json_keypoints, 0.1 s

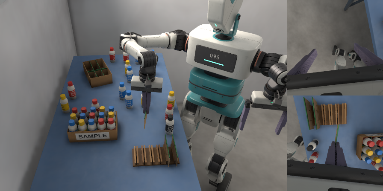R 502 -154 190, 2 0 -100, 47 -88 1, 2. L 360 300 213, 0 0 -100, 42 -91 0, 128. Base. Camera 1226 332 919, -66 -46 -60, -57 82 0
{"right": {"points": [499.3, -154.0, 309.8, 497.2, -144.3, 189.7, 507.4, -163.7, 190.0]}, "left": {"points": [360.4, 300.5, 333.3, 391.7, 232.9, 213.6, 329.0, 367.0, 213.0]}, "base": [0.0, 0.0, 0.000]}

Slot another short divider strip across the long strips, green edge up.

{"right": {"points": [476.5, -201.3, 308.8, 474.6, -192.9, 188.7, 482.5, -211.2, 189.0]}, "left": {"points": [360.1, 300.2, 333.6, 391.5, 232.9, 213.8, 328.8, 366.9, 213.4]}}
